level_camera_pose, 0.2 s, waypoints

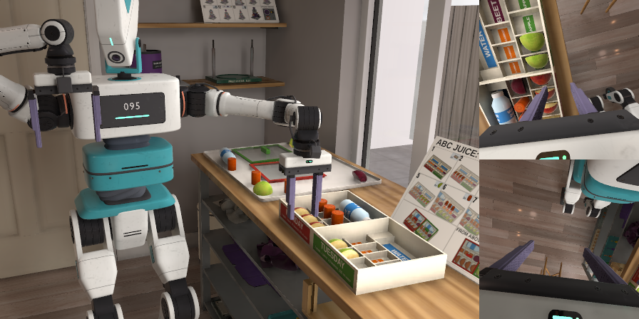R -427 296 1143, 0 100 0, 91 0 42, 128. L 171 505 1167, 0 100 0, -96 0 -28, 58. Base. Camera 1394, 0 29 96, 100 0 0
R393574536500600500591500542128 L543626542500600500404500472058 B500500500

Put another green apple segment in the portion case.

B440501487
